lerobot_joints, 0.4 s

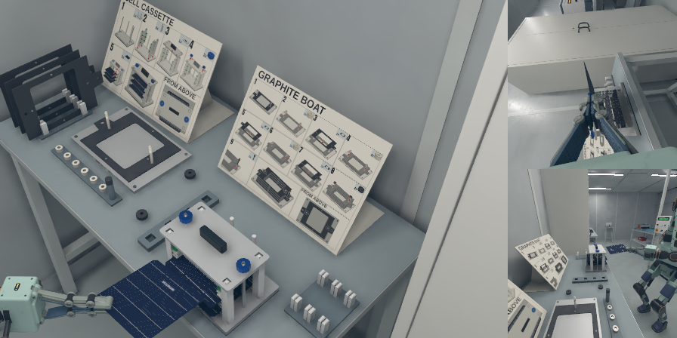R joints -37 39 3 121 95 -92 60, 501 32 153, 57 -82 -3, -15 -7 -99, 0. Torso joints 324. Base. Camera 146 -544 1135, 59 39 -70, 56 -83 1
{"j1.pos": -37.1, "j2.pos": 38.9, "j3.pos": 3.5, "j4.pos": 120.8, "j5.pos": 94.5, "j6.pos": -92.1, "j7.pos": 60.5, "grip.pos": 0, "t1.pos": 324.1, "forward.pos": 0.0, "left.pos": 0.0, "turn_left.pos": 0.0}

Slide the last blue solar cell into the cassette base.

{"j1.pos": -35.8, "j2.pos": 46.0, "j3.pos": 3.2, "j4.pos": 114.3, "j5.pos": 93.2, "j6.pos": -93.3, "j7.pos": 70.0, "grip.pos": 0, "t1.pos": 323.8, "forward.pos": 0.0, "left.pos": 0.0, "turn_left.pos": 0.0}
